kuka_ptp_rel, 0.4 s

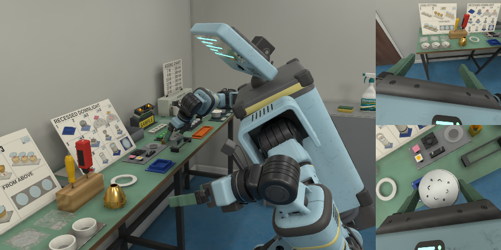R joints 100 54 -71 127 50 -102 -89, 508 -280 137, 49 -25 -84, -45 -89 0, 95. L joints -5 37 91 130 -70 86 -35, 269 510 282, 88 -30 -38, -39 -90 -20, 110. Torso joints 391. Base. Camera 132 1167 647, 20 -94 -29, -98 -20 -3

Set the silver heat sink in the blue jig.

R: PTP_REL {A1 -0.82, A2 -0.44, A3 -0.55, A4 -0.31, A5 -1.03, A6 -0.04, A7 1.22}
R: GRIP(84.7)
L: PTP_REL {A1 -0.01, A2 0.01, A3 0.01, A4 0.06, A5 0.00, A6 -0.02, A7 0.05}
